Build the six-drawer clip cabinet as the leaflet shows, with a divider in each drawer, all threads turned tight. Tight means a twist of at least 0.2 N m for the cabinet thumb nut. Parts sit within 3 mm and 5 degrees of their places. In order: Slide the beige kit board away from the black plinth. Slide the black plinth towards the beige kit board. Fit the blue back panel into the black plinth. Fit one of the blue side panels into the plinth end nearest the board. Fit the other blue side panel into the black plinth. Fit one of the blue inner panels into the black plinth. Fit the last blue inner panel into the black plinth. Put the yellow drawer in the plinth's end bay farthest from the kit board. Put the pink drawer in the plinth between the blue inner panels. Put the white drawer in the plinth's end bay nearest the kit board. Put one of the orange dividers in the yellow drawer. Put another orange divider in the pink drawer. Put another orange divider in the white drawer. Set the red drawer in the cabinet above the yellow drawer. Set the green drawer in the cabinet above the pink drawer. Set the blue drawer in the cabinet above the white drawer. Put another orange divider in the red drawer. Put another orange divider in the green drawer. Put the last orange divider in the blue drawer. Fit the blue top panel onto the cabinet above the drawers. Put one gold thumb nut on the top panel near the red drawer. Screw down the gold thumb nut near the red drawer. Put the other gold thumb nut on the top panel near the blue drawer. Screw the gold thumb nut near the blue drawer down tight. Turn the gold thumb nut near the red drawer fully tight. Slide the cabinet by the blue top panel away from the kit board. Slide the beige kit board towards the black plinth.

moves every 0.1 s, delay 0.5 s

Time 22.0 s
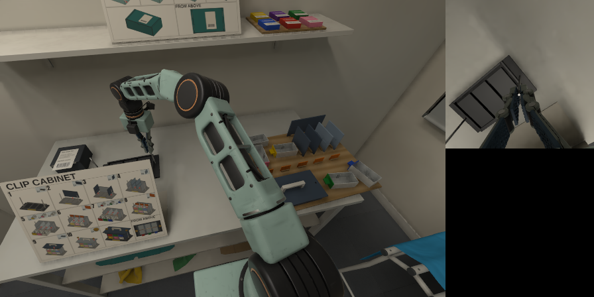C547 R420653390498600499599502485005e490557340 E488547

R522494500
hold
hold
hold
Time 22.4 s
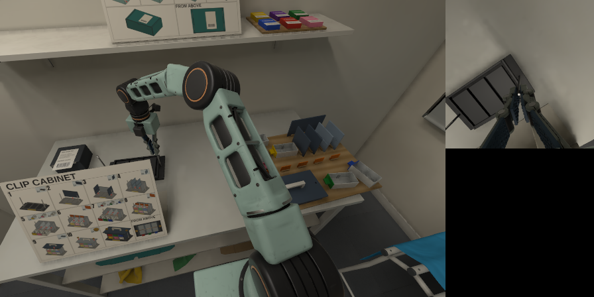C547 R428653387499600499599501485006e498550340 E488547

R518495500500502499500
R526495498500503499500
R534495496
R536495496e519486497
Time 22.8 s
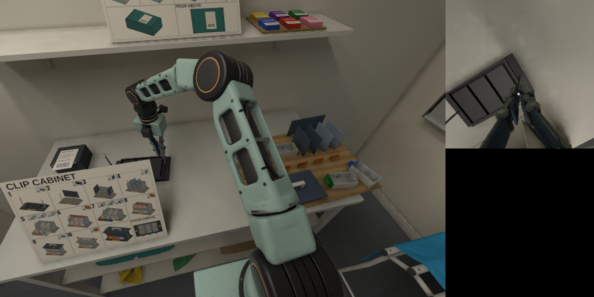C547 R433653386499600500599501484006e500548339 E488547

R526494498500502497500e512491498
Re504494497
hold
hold
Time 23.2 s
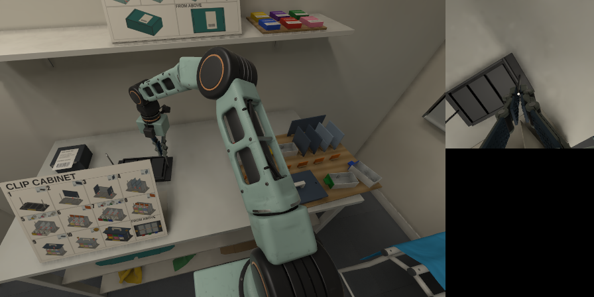C547 R438654385498600499598501483006e505544338 E488547

R517495500501498499500
R528495500501496499500
R536495499501495498500
R536495499501495497500
